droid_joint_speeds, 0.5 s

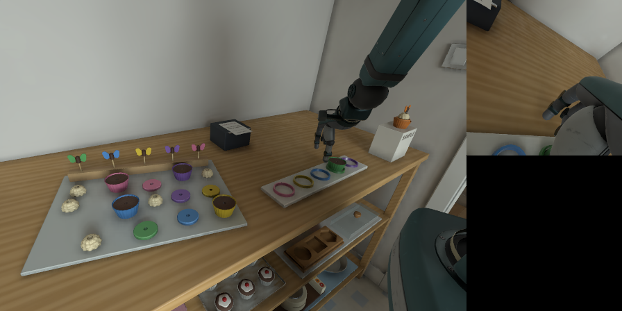R joints 65 25 127 -9 0, 284 -440 909, 0 -1 -100, 43 -90 1, 46, tips 16 5 125, 16 89 125, 6 43 74. Torso joints 636. Base. Camera 268 265 1213, 36 -81 -47, -90 -44 7

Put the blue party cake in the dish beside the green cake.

[-0.48, -0.11, 0.20, -0.09, 0.02, 0.52, 0.000, 0.000, 0.000, 0.000, 0.000, 0.000, 0.000, 0.000, 0.000, 0.000, 0.000, 0.000, 0.000]
